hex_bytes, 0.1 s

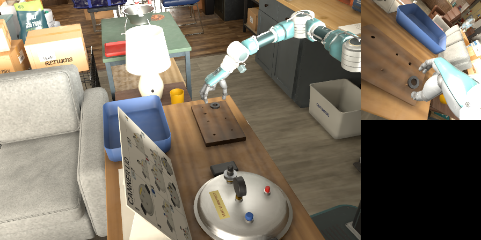R 105 768 1267, 0 100 0, -98 0 -21, 66, tips 15 6 125, 24 87 126, 6 87 126, -10 40 66, -22 39 59. Base. Camera 829, -3 57 82, 100 6 0

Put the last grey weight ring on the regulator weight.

8058008308008008005EA7FF83B7FF8007D28018007BE800800800800800800800800800800
